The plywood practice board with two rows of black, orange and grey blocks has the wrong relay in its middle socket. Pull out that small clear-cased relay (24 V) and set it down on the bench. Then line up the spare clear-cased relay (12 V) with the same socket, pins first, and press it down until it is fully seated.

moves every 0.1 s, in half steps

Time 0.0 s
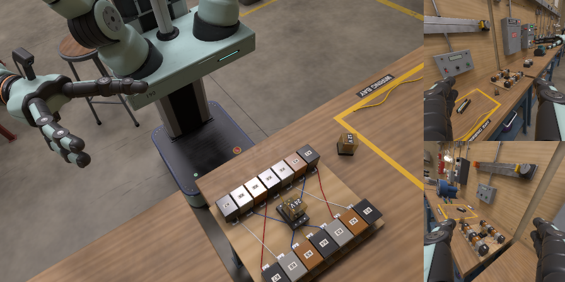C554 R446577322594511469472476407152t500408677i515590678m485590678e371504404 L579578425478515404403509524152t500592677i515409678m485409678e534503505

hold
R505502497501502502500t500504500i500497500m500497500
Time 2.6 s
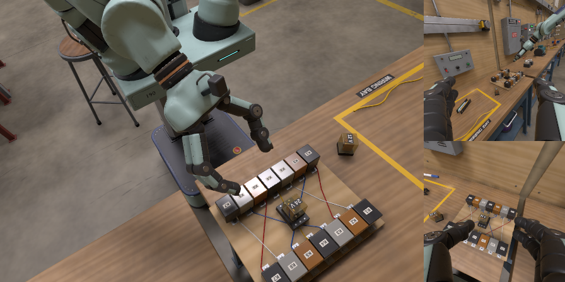C554 R500600307551572453433499426080t500448677i515550678m485550678e400507384 L579578425478515404403509523152t500592677i515409678m485409678e534503505

R561542493518520515500e587522466
R560546496520520514500
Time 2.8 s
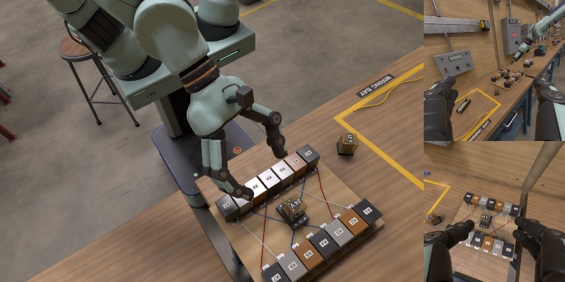C554 R507606306541580456426500432081t500447677i515551678m485551678e409510380 L579578425478515404403509523152t500592677i515409678m485409678e534503505

R558550497520520514500
R556552498518520515500
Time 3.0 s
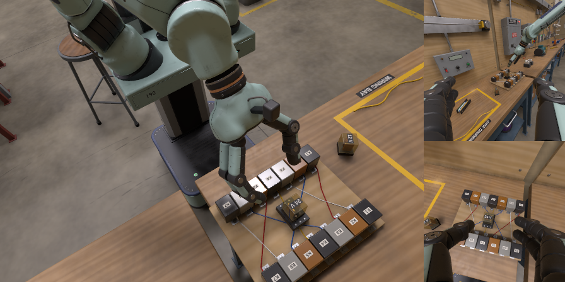C554 R513611306533585459421501438081t500447677i515551678m485551678e418513376 L579578425478515404403509523152t500592677i515409678m485409678e534503505

R556554500517520513500
R551552501516520512500
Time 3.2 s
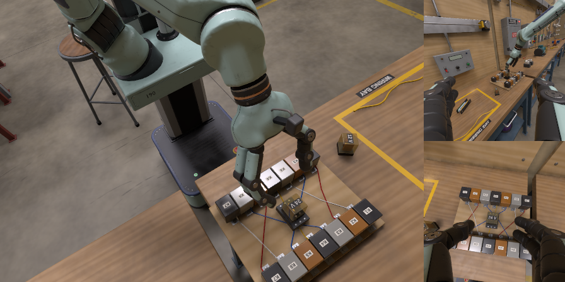C554 R519617306526589462417501444081t500447677i515551678m485551678e428518373 L579578425478515404403509523152t500592677i515409678m485409678e534503505

R537542500512514509500e556542473
R522528499508508507500e530532476
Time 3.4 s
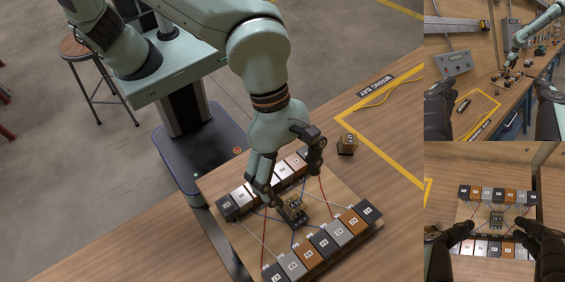C554 R522621306521591465415500448081t500447677i515551678m485551678e434523370 L580578425478515404403509523152t500592677i515409678m485409678e534503505

R508514498e513518486
R503506501e502506496
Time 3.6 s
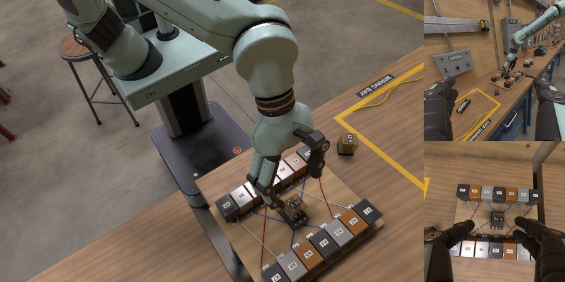C554 R523623306520592466414500449081t500447677i515551678m485551678e436525368 L579578425478515404403509523152t500592677i515409678m485409678e534503505

hold
hold
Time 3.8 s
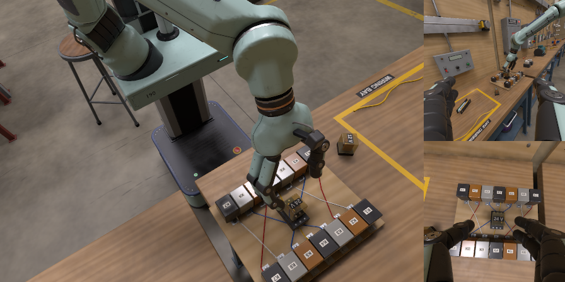C554 R523623307520592466414500449081t500447677i515551678m485551678e436525368 L579578425478515404403509523152t500592677i515409678m485409678e534503505

R499500498
hold
hold
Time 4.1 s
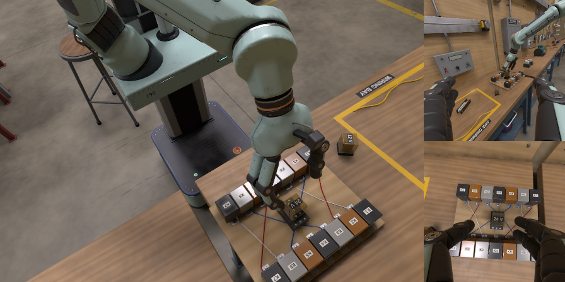C554 R523623306520592466414500449081t500447677i515551678m485551678e436525368 L579578425478515404403509523152t500592677i515409678m485409678e534503505

R499506494t500503500i500497500m500497500
R497516488500502500500t500506500i500494500m500494500
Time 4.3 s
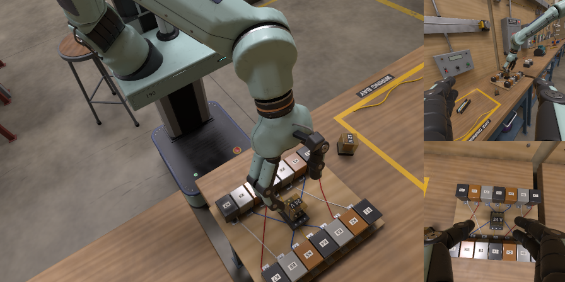C554 R523624306520592466414500449078t500449677i515550678m485550678e436525368 L579578425478515404403509523152t500592677i515409678m485409678e534503505

R498532480t500509500i500491500m500491500
R499542478t500510500i500489500m500489500
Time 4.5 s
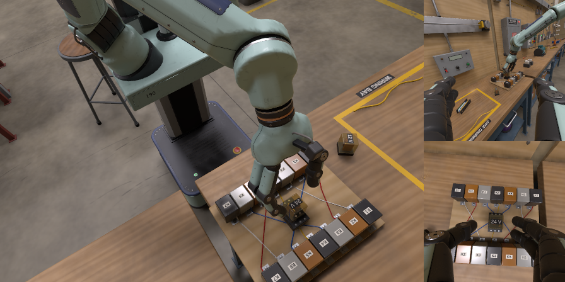C554 R523626304520592466414500450070t500453677i515546678m485546678e437527367 L579578425478515404403509523152t500592677i515409678m485409678e534503505

R499546482t500511500i500489500m500489500
R501544490t500503500i500498500m500498500
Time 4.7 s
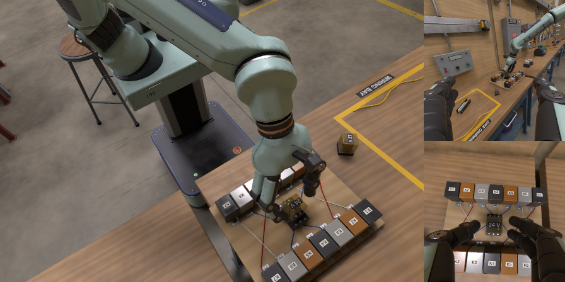C554 R523633302520592466414500450054t500461677i515538678m485538678e438530365 L579578425478515404403509523152t500592677i515409678m485409678e534503505

R501530495t500515497i500489498m500489498
R502518496t500502500i500498500m500498500
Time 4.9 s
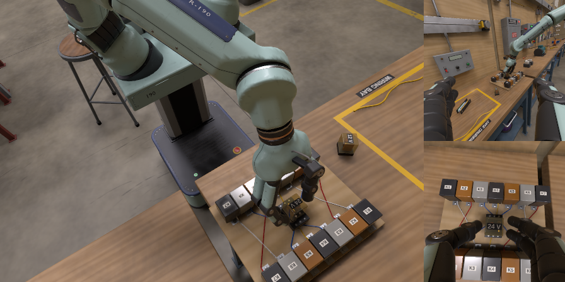C554 R523636301520592466414500450044t500467675i515534677m485534677e440531363 L579578425478515404403509523152t500592677i515409678m485409678e534503505

Rt500503500i500497500m500497500
R500502500t500514497i500489498m500489498
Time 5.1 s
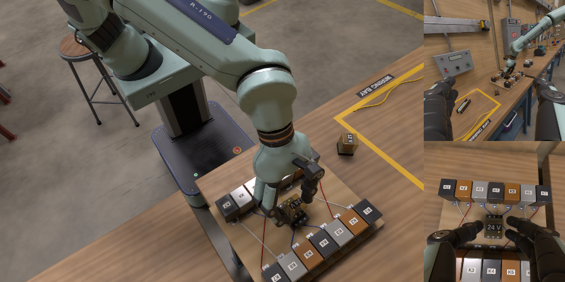C554 R523636301520592466414500450045t500466676i515534678m485534678e440532363 L579578425478515404403509523152t500592677i515409678m485409678e534503505

Rt500499501i500499501m500499501
Rt500498501i500500501m500500501
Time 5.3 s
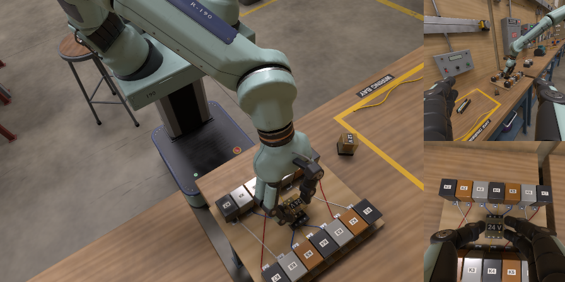C554 R523636301520592466414500450037t500470676i515529677m485529677e440532363 L579578425478515404403509523152t500592677i515409678m485409678e534503505

Rt500498501i500502501m500502501
Rt500515496i500490497m500490497
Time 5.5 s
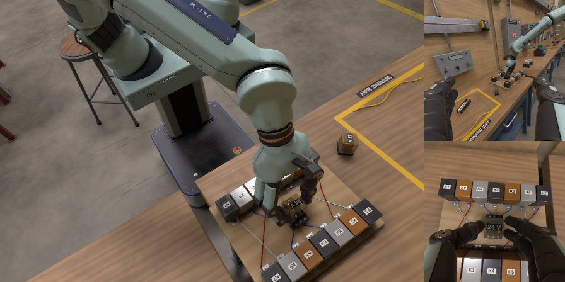C554 R523636301520592466414500450039t500469676i515530678m485530678e440532363 L579578425478515404403509523152t500592677i515409678m485409678e534503505

Rt500528489i500479493m500479493
Rt500498501i500499501m500499501
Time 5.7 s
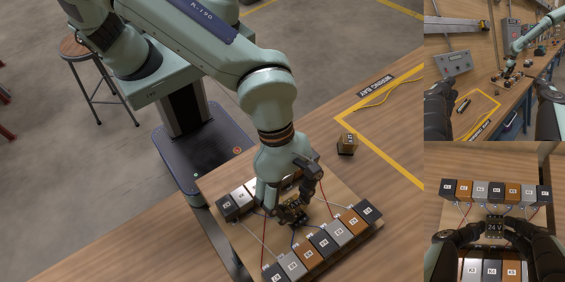C554 R523636301520592466414500450029t500474675i515526677m485526677e440532363 L579578425478515404403509523152t500592677i515409678m485409678e534503505

Rt500509497i500493499m500494499
Rt500523491i500483495m500483495
Rt500535483i500474490m500474490
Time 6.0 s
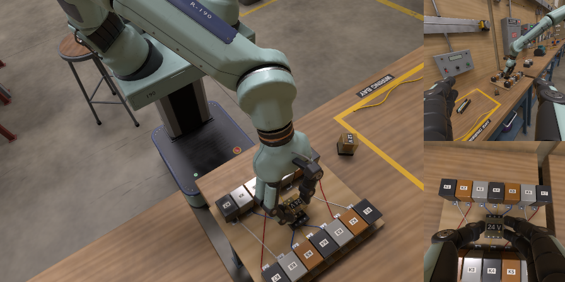C554 R523636301520592466414500450030t500473676i515526677m485526677e440532363 L579578425478515404403509523152t500592677i515409678m485409678e534503505

hold
Rt500534484i500473490m500474490
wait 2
R497498499498502501500
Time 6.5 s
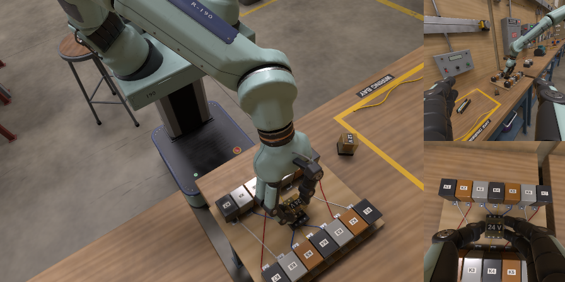C554 R523636301520592465414500450028t500474675i515525677m485525677e440532363 L579578425478515404403509523152t500592677i515409678m485409678e534503505

R498496501
R498494501495500503500
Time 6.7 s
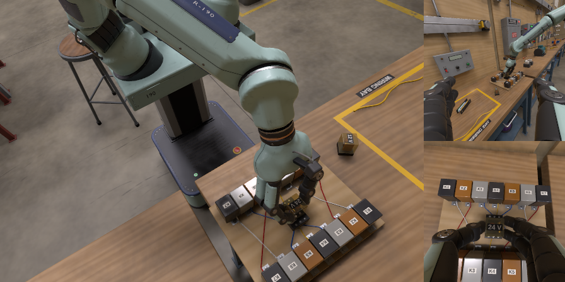C554 R523636301519592465413499450028t500474675i515525677m485525677e441532364 L579578425478515404403509523152t500592677i515409678m485409678e534503505

R498492501493500504500
R498486501
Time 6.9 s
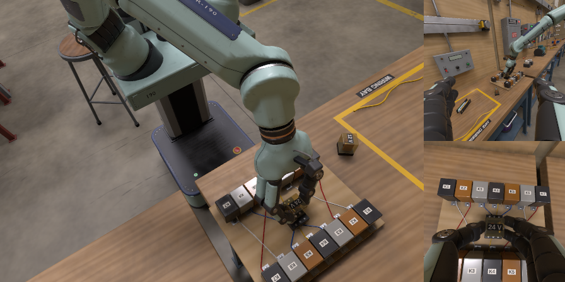C554 R523636301518591463413497450028t500475675i515526678m485525677e442531365 L579578425478515404403509523152t500592677i515409678m485409678e534503505

R500480500500500500500
R499480498505500497500
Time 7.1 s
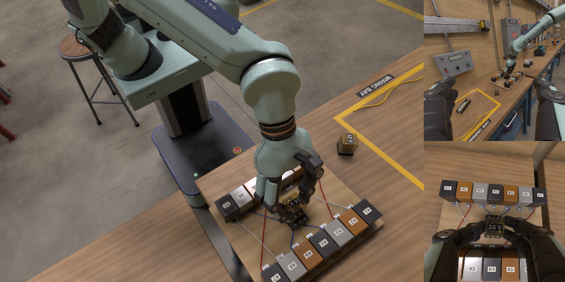C554 R523634301518591462413496450028t500475675i515526678m485526677e441530365 L579577425478515404403509524152t500592677i515409678m485409678e534503505

R499478498506500494500
R500480500
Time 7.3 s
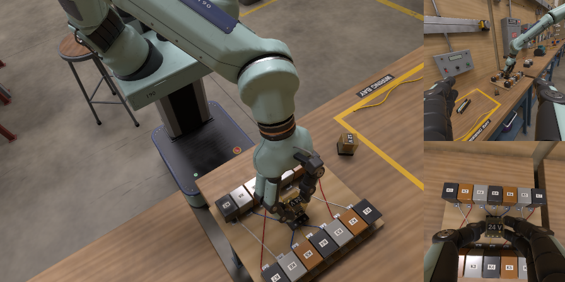C554 R523632301519591464413499450028t500475675i515526678m485526677e439530365 L579578425478515404403509524152t500592677i515409678m485409678e534503505

R501484502
L500500500
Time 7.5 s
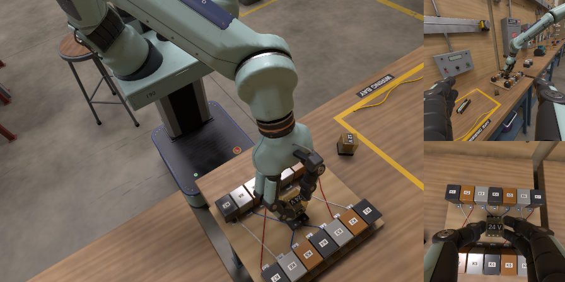C554 R523630301520591465413500450028t500475675i515526678m485525677e438530365 L579577425478515404403509524152t500592677i515409678m485409678e534503505

hold
hold
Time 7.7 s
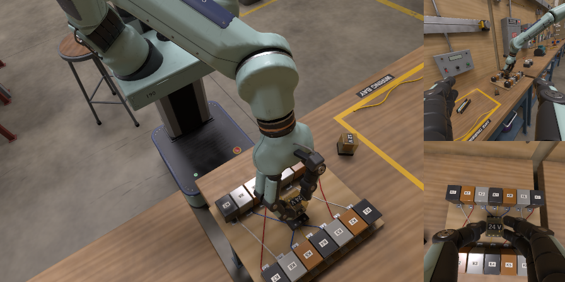C554 R523630301520591465413500450028t500475675i515526678m485525677e438530365 L579578425478515404403509523152t500592677i515409678m485409678e534503505

hold
hold
R500488507
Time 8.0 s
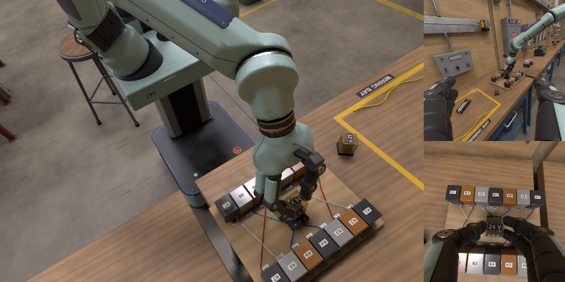C554 R523630301520591465413500450028t500475675i515526678m485525677e438530365 L579578425478515404403509523152t500592677i515409678m485409678e534503505

R500472516500498500500
R503456533500496500500
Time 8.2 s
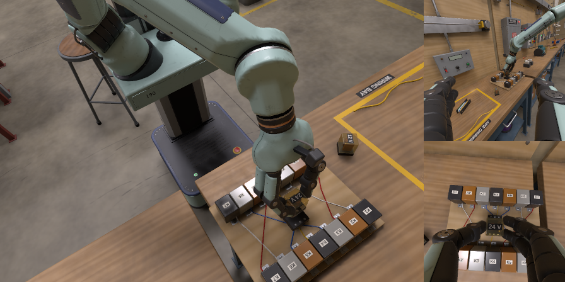C554 R523627302520591465414500450028t500475675i515526678m485525677e437528366 L579578425478515404403509523152t500592677i515409678m485409678e534503505

R506450550500494500500
R508462574500490500500
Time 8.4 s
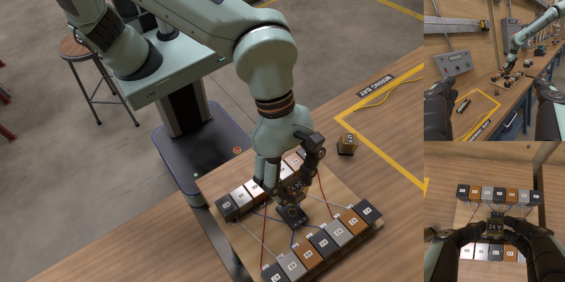C554 R523624306521591465414500449028t500475675i515526678m485525677e435525368 L579578425478515404403509524152t500592677i515409678m485409678e534503505

R508480594501486502500
R508494606501484502500e493462543
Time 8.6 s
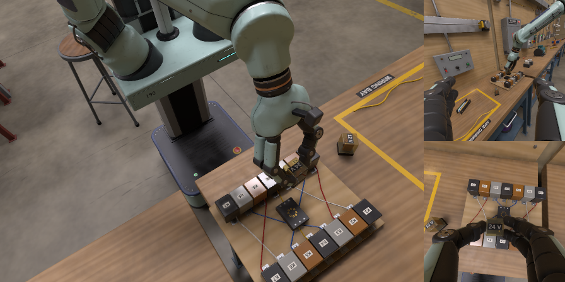C554 R525620317523591466417500444028t500475675i515526678m485525677e434521372 L579578425478515404403509524152t500592677i515409678m485409678e534503505

R510502610500484500500
R511512607500484500500
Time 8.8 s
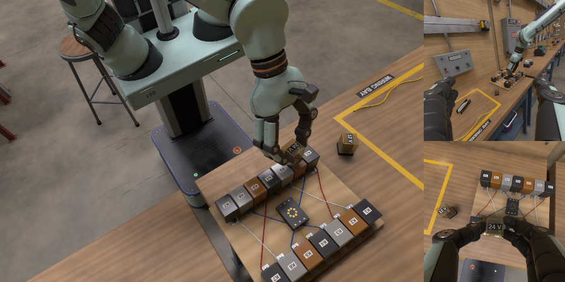C554 R526620329525591467421500439028t500475675i515526678m485525677e433517377 L579578425478515404403509524152t500592677i515409678m485409678e534503505

R507522597501486502500
R506542575501488502500
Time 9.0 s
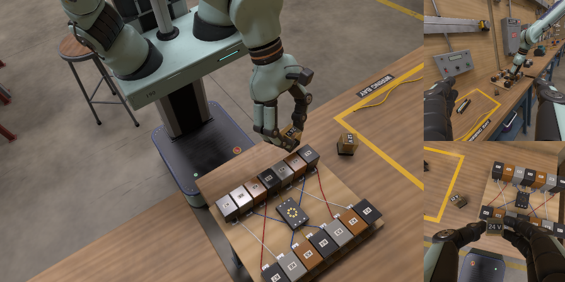C554 R526621337526591468424499436028t500475675i515526678m485525677e433515381 L579578425478515404403509524152t500592677i515409678m485409678e534503505

R504560555500492500500
R504570535500494500500
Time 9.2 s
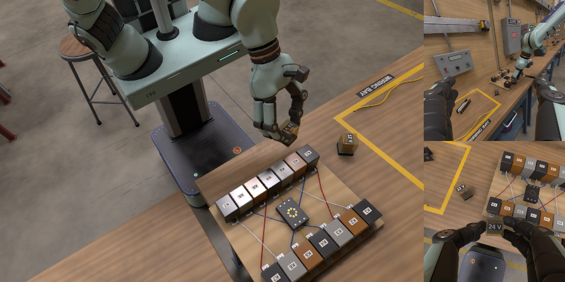C554 R527628346527591469426499432028t500475675i515526678m485525677e436515382 L579578425478515404403509524152t500592677i515409678m485409678e534503505

R501566518
R500552507
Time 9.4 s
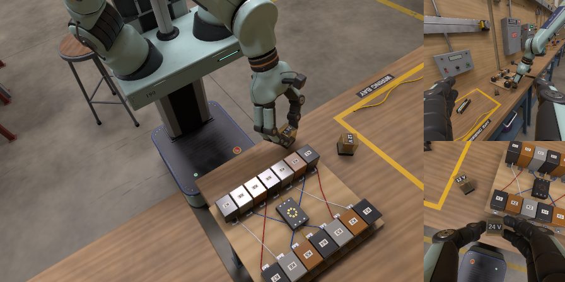C554 R527636348527591469427499431028t500475675i515526678m485525677e440517382 L579578425478515404403509523152t500592677i515409678m485409678e534503505

R499536503
R498520501i500472489m500473490
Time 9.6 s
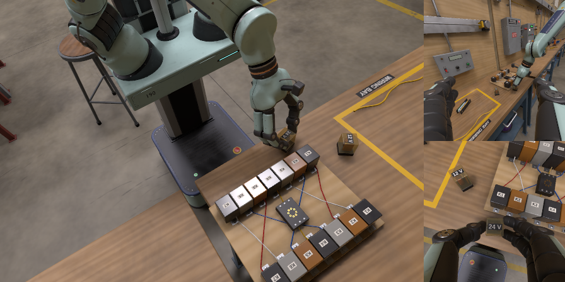C554 R527640348527591470427499431028t500475675i515526678m485525677e442518382 L579578425478515404403509523152t500592677i515409678m485409678e534503505

R498510501
hold
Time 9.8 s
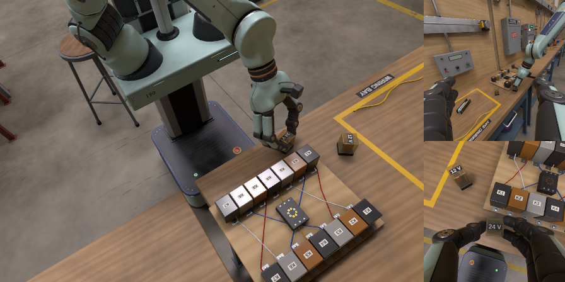C554 R527641348527591470427499431028t500475675i515526678m485525677e443518382 L579578425478515404403509523152t500592677i515409678m485409678e534503505

hold
hold
Rt500517494i500485495m500486496
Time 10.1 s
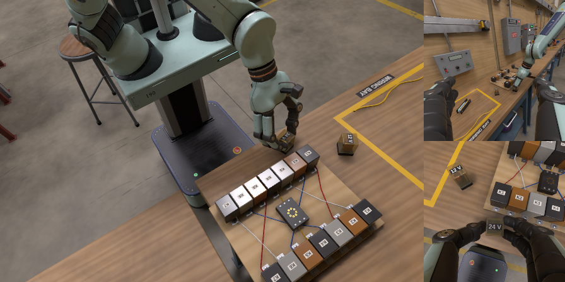C554 R527641348527591470427499431028t500475675i515526678m485526677e443518382 L579578425478515404403509523152t500592677i515409678m485409678e534503505

Rt500501500i500499500m500499500
Rt500499500i500501500m500501500
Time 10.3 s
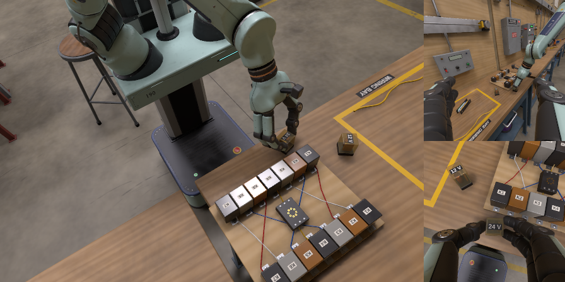C554 R527641348527591470427499431031t500473676i515527678m485527678e443518382 L579578425478515404403509523152t500592677i515409678m485409678e534503505

R500500500
Rt500500499i500501500
Rm500501500
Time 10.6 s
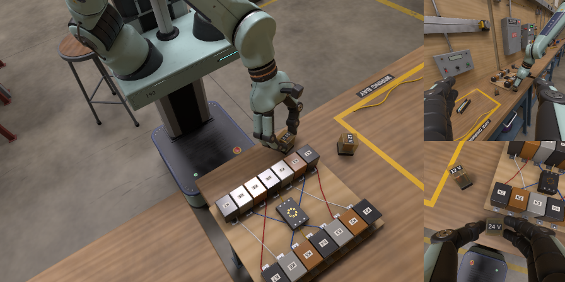C554 R527641348528591470427499431033t500472676i515528678m485528678e443518382 L579578425478515404403509523152t500592677i515409678m485409678e534503505

Rt500496500i500505500m500505500
Rt500494501i500505500m500506500
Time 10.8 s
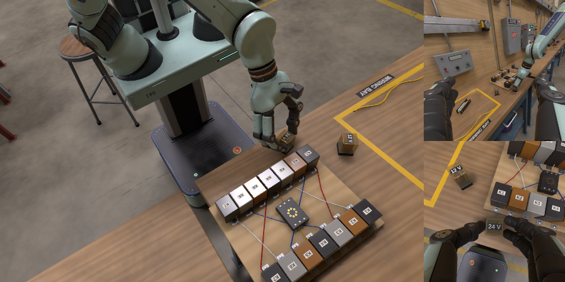C554 R527641348528591470427499431038t500470676i515530678m485530678e443518382 L579578425478515404403509523152t500592677i515409678m485409678e534503505

Rt500494501m500504500
Rt500497501
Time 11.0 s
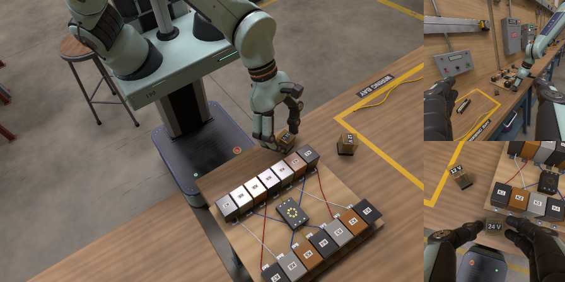C554 R527641348528591470427499431045t500466677i515533678m485533678e443518382 L579578425478515404403509523152t500592677i515409678m485409678e534503505

hold
hold
R498490501t500496500i500504500m500504500
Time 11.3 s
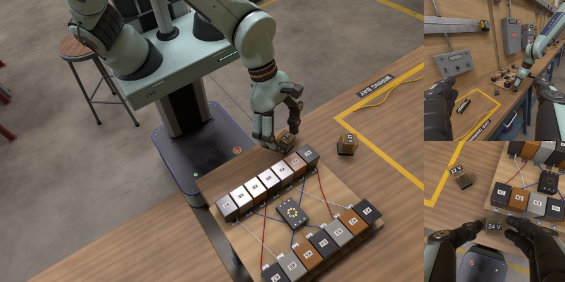C554 R527641348527591470427499431045t500466677i515533678m485533678e443518382 L579578425478515404403509523152t500592677i515409678m485409678e534503505

R497478502t500493500i500507500m500507500
R494460506t500494500
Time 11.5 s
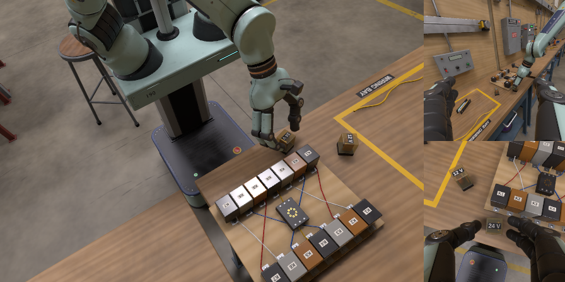C554 R527639349528591470427499431052t500462677i515536678m485536678e442517382 L579578425478515404403509523152t500592677i515409678m485409678e534503505

R495448507
R505446504500494500500i500501500
